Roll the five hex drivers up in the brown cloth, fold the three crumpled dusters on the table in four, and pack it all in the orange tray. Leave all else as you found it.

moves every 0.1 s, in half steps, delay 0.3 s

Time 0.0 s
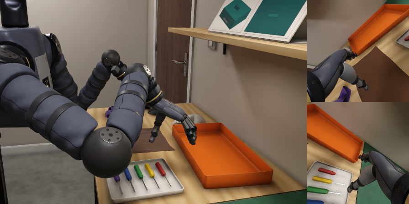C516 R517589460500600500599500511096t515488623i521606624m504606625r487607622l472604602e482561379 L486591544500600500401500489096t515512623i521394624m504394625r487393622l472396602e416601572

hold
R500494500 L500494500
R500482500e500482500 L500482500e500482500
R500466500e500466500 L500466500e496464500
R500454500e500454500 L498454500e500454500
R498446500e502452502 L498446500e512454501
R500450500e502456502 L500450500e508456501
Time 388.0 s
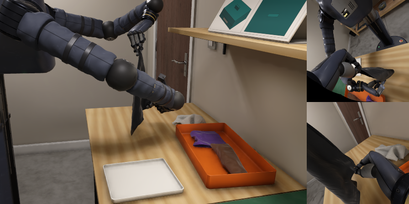C516 R498596566424547545551500586000t512543625i517552626m507545563r490542556l478542551e480540467 L485538564512598487574500567000t510458624i518451625m506455562r490457556l478458551e446521630

Re515464519
Re513466519
Re510466523
Re510466527
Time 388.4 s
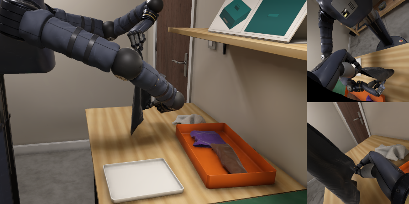C516 R498596566424547545551500586000t512543625i517552626m507545563r490542556l478542551e483533470 L485538564512598487574500567000t510458624i518451625m506455562r490457556l478458551e446521630

hold
R500500498500502500500
R501498492498504498500 L500500500500498500500
R505498486496504498500 L502500500500496502500
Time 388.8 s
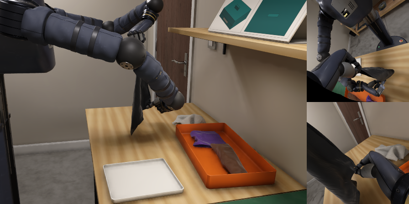C516 R498596566424547545551500586000t512543625i517552626m507545563r490542556l478542551e485527475 L485538564512598487574500567000t510458624i518451625m506455562r490457556l478458551e446521630

R507496482496506496500 L504502502498494502500
R508498478496510496500 L504504504498492502500
R508496472494512494500 L506504506498488502500
R510494469493514491500 L506502506496486504500
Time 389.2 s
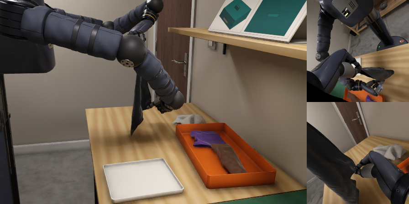C516 R499596564427550547554501584000t512543625i517552626m507545563r490542556l478542551e486525471 L486538564511598486572501569000t510458624i518451625m506455562r490457556l478458551e446521631

R512494465493514491500 L508504507496486504500
R513492461493516491500 L507506509496484504500
R515490461491516491500 L509506509496482504500
R513488461489514491500 L507506509496482504500
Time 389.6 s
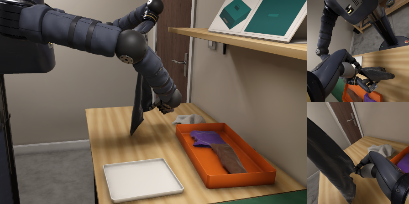C516 R502595557435556551562501578000t512543625i517552626m507545563r490542556l478542551e486520462 L487539566510598485565505575000t510458624i518451625m506455562r490457556l478458551e444522632

R513486461489514491500 L507504509496482504500
R513482461489514491500 L509504511496484504500
R513480463489512491500 L509506509496484506500
R512478465488512493500 L507508509496482506500
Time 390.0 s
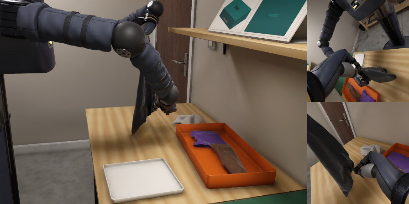C516 R505593549445564554571502570000t512543625i517552626m507545563r490542556l478542551e485514452 L489541568509598483555509583000t510458624i518451625m506455562r490457556l478458551e442524635

R510478465488512493500 L509506509496480504500
R510476467488512493500 L509504511496482504500
R510474467488512493500 L507506509496482504500
R510470469486512493500 L507506509496482504500
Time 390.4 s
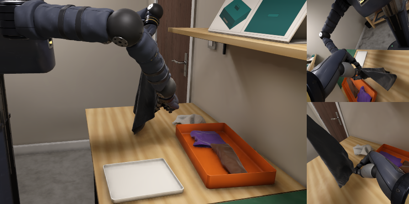C516 R508589541454571553577503563000t511543625i517552626m507545563r490542556l478542551e484505445 L491542569508598481543514589000t510458624i518451625m506455562r490457556l478458551e439526637

R508470470486512493500 L509506509496482504500e485500515
R508468472486512493500 L509506509494482506500
R508466474486512495500 L507506511496482506500
R508464474486512495500 L507506511496482504500
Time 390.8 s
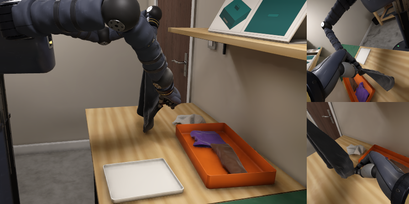C516 R511583534463578550583504555000t511543625i517552626m507545563r490542556l478542551e482495442 L493543571508597479530518594000t510458624i518451625m506455562r490457556l478458551e436527639

R507468480488510495500 L507504509496484504500
R505474486492508495500e488468495 L506504506496488504500
R503482492494504498500e492486493 L506502504498490502500
R499486490494504500500e492486493 L504504502500492502500
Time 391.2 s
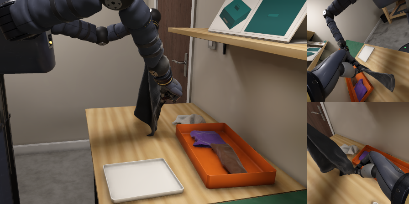C516 R513576529470584546588505547000t511543625i517552626m507545563r490542556l478542551e479483442 L495544573507597476517522596000t510458624i518451625m506455562r490457556l478458551e433528641

R499486490494504500500e492482497 L502502500498494502500
R503480492492504497500e492480497 L504502504498492502500
R503470490490506497500e486472493 L505504508498486502500
R503460488488510495500e482464495 L507506511496482504500
